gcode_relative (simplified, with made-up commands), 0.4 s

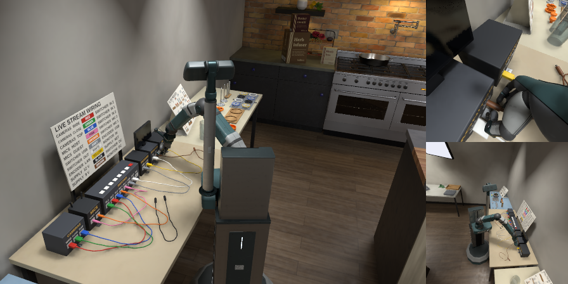R 493 468 893, -29 53 -80, 82 -28 -49, 12, tips 17 27 106, 18 65 107, 6 43 69. Base. Camera -1432 242 2043, 88 -5 -48, -4 -100 3

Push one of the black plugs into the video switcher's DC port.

G91 G1 X-20.2 Y-19.9 Z42.6 A-3.4 B-1.3 C8.2 S10.5
M100 (thumb) -0.1 1.1 0.3
M100 (index) 0.5 -1.1 1.2
M100 (middle) 0.0 1.2 2.3
